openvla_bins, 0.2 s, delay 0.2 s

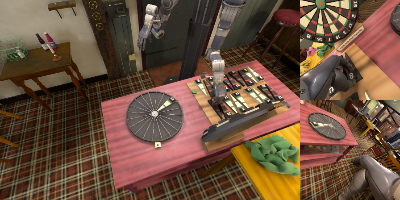R -26 -428 1163, 3 58 82, -50 72 -49, 96, tips 15 -12 123, 21 106 124, 4 106 125, -13 107 122, -28 104 102. L 434 1 1021, 3 57 82, -22 -79 56, 22, tips 15 -27 125, 24 -64 125, 7 -64 125, -10 -40 65, -21 -39 59. Base. Camera 887, -3 -58 -82

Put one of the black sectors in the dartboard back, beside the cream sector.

128 128 128 128 128 128 255 128 128 128 128 128 128 128 128 128 128 128 128 128 128 128 128 126 125 128 128 128 15 128 128 128 128 129 128 128 130 127 128 128 127 128 127 127 128 128 128
